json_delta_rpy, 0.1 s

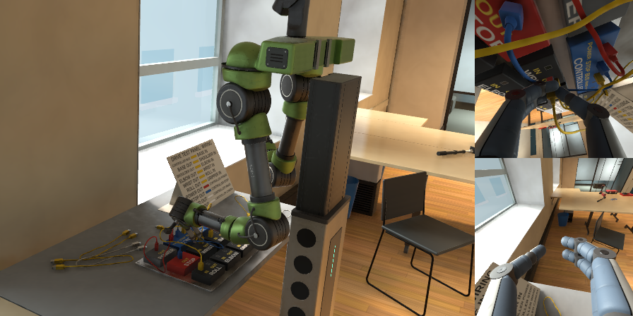R 468 -633 427, 15 -93 -34, -98 -19 8, 24, tips 0 -21 145, 12 20 146, -12 20 146. L 353 25 93, -4 -58 -81, 90 -37 22, 1, tips 0 10 144, 12 -1 143, -12 -15 147. Base. Camera -551 1465 927, 44 -85 -29, -88 -48 7

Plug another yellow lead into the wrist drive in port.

{"left": {"grip": 0.00, "thumb": {"thumb_x": 0.0, "thumb_y": -1.1, "thumb_z": -2.0}, "index": {"index_x": 0.0, "index_y": -1.6, "index_z": 0.1}, "middle": {"middle_x": 0.0, "middle_y": -2.0, "middle_z": 1.0}}}
